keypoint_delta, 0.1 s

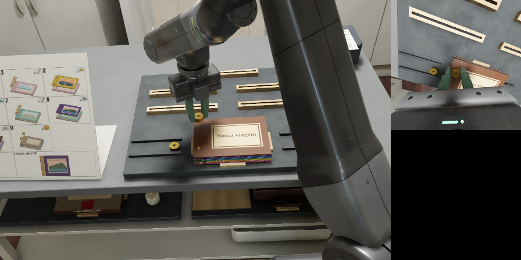R -43 615 703, 0 100 0, 92 0 38, 24. Base. Camera 1586, -6 69 72, 100 8 0

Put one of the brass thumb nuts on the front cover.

R501509499521500507478500491 B500500500
